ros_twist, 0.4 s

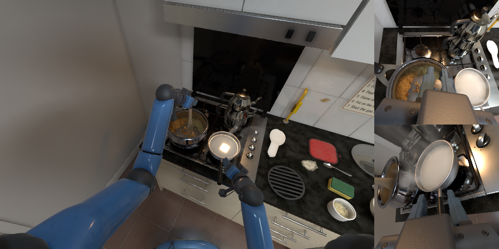R 463 -197 201, 82 8 -57, -32 -76 -56, 42. L 709 -27 366, 57 -47 -67, -64 -77 0, 14. Base. Head 0 50. Camera 107 0 911, 64 0 -77, 0 -100 0

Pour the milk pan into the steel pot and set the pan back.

right_twist: {linear: {x: 0.000, y: 0.000, z: 0.000}, angular: {x: 0.00, y: 0.00, z: 0.00}}
right_gripper: {position: 0.042}
left_twist: {linear: {x: 0.047, y: -0.007, z: -0.001}, angular: {x: 0.00, y: 0.00, z: 0.00}}
left_gripper: {position: 0.000}
cmd_vel: {linear: {x: 0.000, y: 0.000}, angular: {z: 0.000}}
head: {pan: 0.00, tilt: 0.00}
